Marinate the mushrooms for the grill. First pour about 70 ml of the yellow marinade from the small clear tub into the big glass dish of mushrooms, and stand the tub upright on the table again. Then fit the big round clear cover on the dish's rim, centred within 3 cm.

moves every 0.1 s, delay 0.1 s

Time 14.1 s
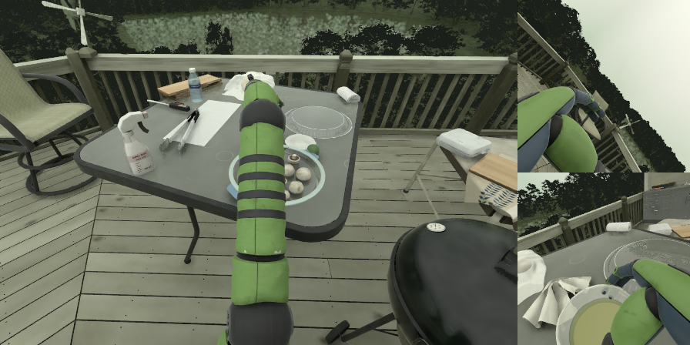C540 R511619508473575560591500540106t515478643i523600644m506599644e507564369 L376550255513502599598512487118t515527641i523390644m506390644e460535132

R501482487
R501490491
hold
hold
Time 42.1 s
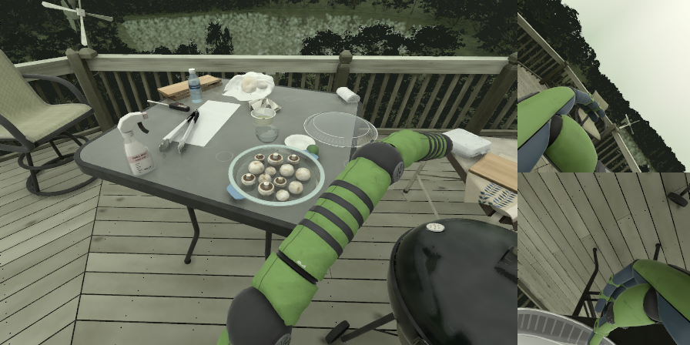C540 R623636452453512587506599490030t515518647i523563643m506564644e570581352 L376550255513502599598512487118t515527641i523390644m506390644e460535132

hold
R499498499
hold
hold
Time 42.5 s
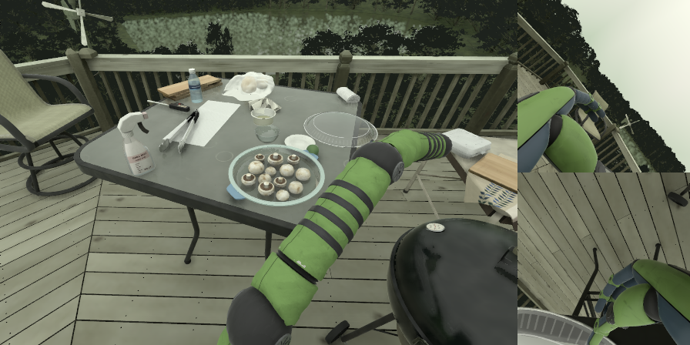C540 R623636453453512587506599490030t515518647i523563643m506564644e570581352 L376550255513502599598512487118t515527641i523390644m506390644e460535132

hold
hold
hold
R497498504
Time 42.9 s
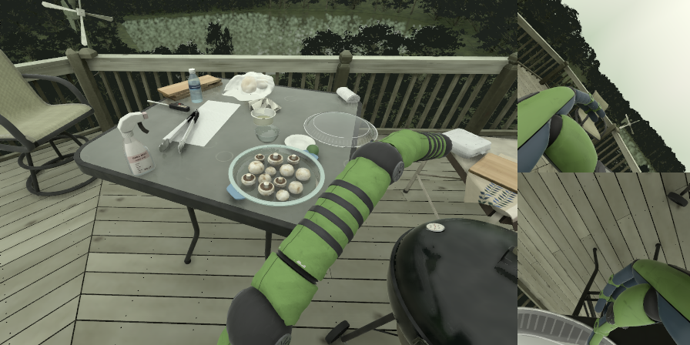C540 R623636453453512587506599490030t515518647i523563643m506564644e570581352 L376550255513502599598512487118t515527641i523390644m506390644e460535132

R495498509t500506500i500497499m500498499
R492499513t500502500i500499500m500498500
R492499513t500505500i500497499m500498499
R492499513t500499500i500500501m500499500
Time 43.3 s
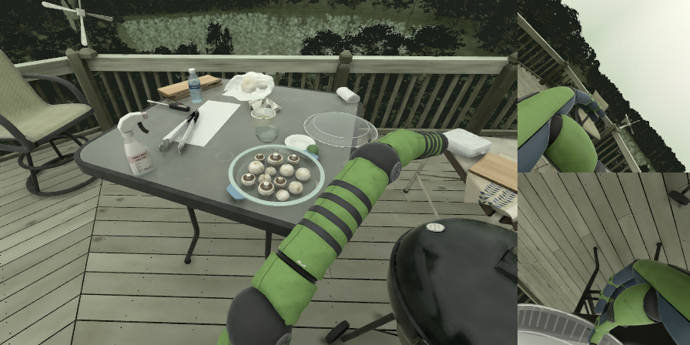C540 R621636456453512587506599490025t515522647i523562643m506562644e569582353 L376550255513502599598512487118t515527641i523390644m506390644e460535132

R493499512
R495499507
hold
R499498500
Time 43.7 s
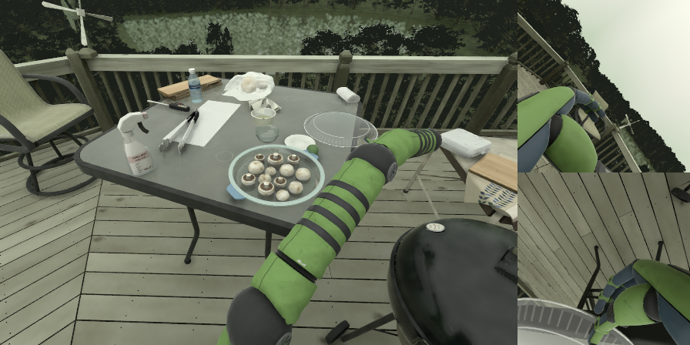C540 R619636460453512587506599490026t515521647i523562644m506561643e569584355 L376550255513502599598512487118t515527641i523390644m506390644e460535132

hold
hold
hold
Rt500501500i500498500
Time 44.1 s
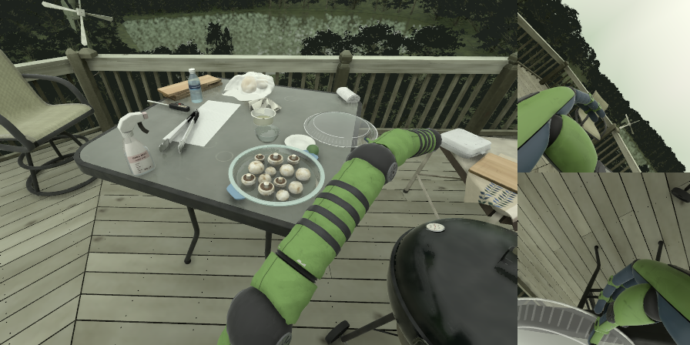C540 R619636460453512587506599490026t515521647i523562644m506561643e569584355 L376550255513502599598512487118t515527641i523390644m506390644e460535132

Rt500505500i500495500m500496500
Ri500495500
Rt500505500i500494500m500496500
Rt500504500i500494500m500496501
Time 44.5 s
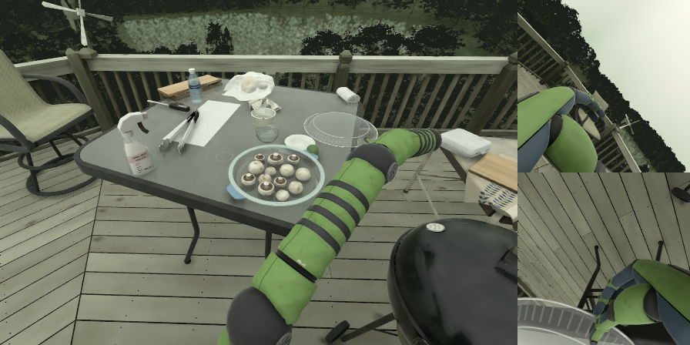C540 R619636460453512587506599490017t515525647i523557644m506558643e569584355 L376550255513502599598512487118t515527641i523390644m506390644e460535132

Rt500504500i500494500m500496501
Rt500504500i500494500m500495500
Rt500504499i500494499m500494499
Ri500499499m500494499
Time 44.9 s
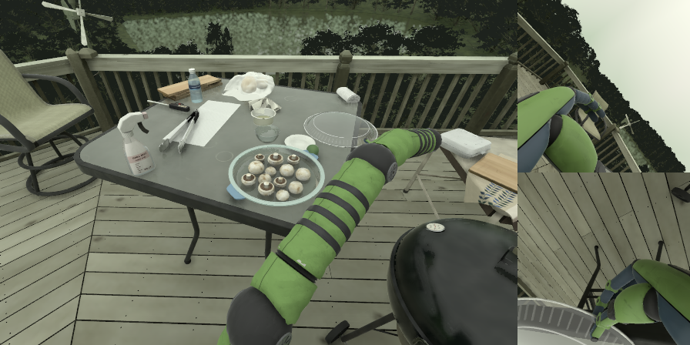C540 R619636460453512587506599490007t515529647i523550644m506552644e569584355 L376550255513502599598512487118t515527641i523390644m506390644e460535132

Rt500498500m500495500
Rt500502500i499496499m500500499
Rt501512500i498490497m500497498
Rt501524498i497487495m500495497
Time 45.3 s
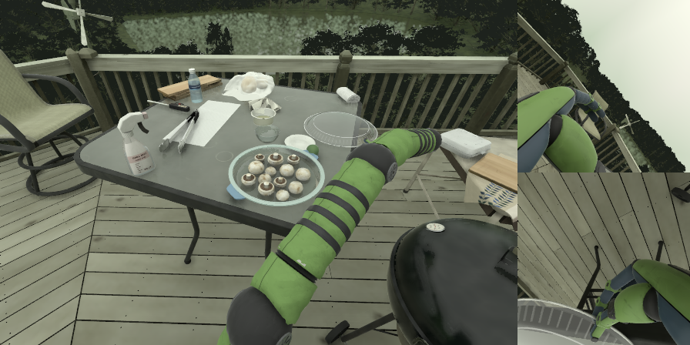C540 R619636460453512587506599490004t515530646i523548644m506549644e569584355 L376550255513502599598512487118t515527641i523390644m506390644e460535132

Rt502527497i496485493m500493497
Ri496485492m499493496
Ri496484492
Ri497484492
